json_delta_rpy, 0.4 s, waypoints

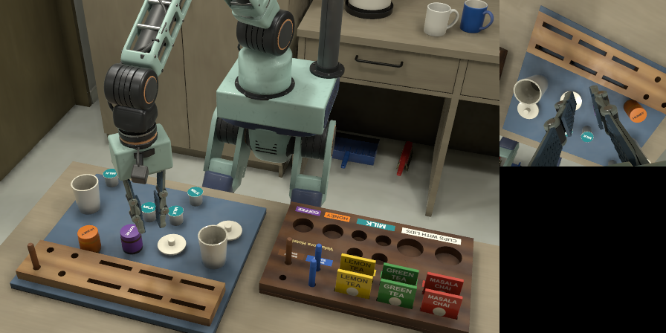R 582 -65 160, 0 1 -100, 64 -77 -1, 26. Base. Camera 1372 365 965, -76 -23 -61, -29 96 0

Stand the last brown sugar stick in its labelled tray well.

{"arm": {"position": {"x": 49.8, "y": -144.5, "z": -5.0}, "rotation": {"roll": -0.3, "pitch": -0.1, "yaw": 0.0}}}
